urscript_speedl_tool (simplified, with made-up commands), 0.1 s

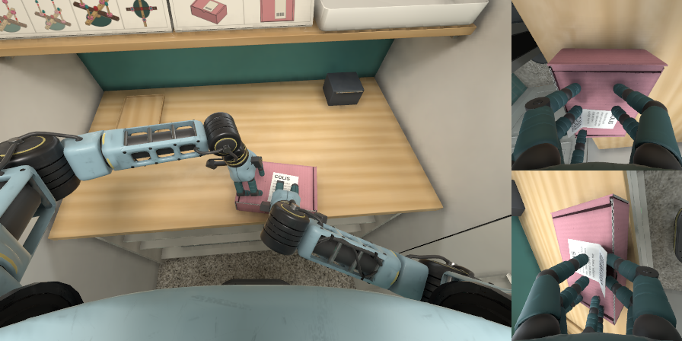R 76 557 236, 12 81 58, -17 59 -79, 21, tips 19 -18 131, 19 19 131, -19 18 131, -19 -19 131. L -4 564 291, 29 96 0, 11 -3 99, 43, tips 19 30 131, 19 -30 131, -19 -30 131, -19 30 131. Base. Head 0 60. Camera 648, 0 86 51, 100 0 0

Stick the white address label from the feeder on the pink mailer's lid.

right: speedl(in_tool([-0.003, 0.010, -0.003, 0.39, 0.02, -0.01]), a=5)
right: rq_move(228)
right: set_thumb([0.000, 0.024, 0.000])
right: set_index([0.000, -0.025, 0.000])
right: set_middle([0.000, -0.019, 0.000])
right: set_ring([0.000, 0.026, 0.000])
left: speedl(in_tool([0.000, 0.000, 0.000, 0.00, 0.00, 0.00]), a=5)
left: rq_move(147)
left: set_thumb([0.000, 0.000, 0.000])
left: set_index([0.000, -0.010, 0.001])
left: set_middle([0.000, 0.000, 0.000])
left: set_ring([0.000, 0.000, 0.000])
set_base([0.000, 0.000, 0.00])
set_head([0.00, 0.00])
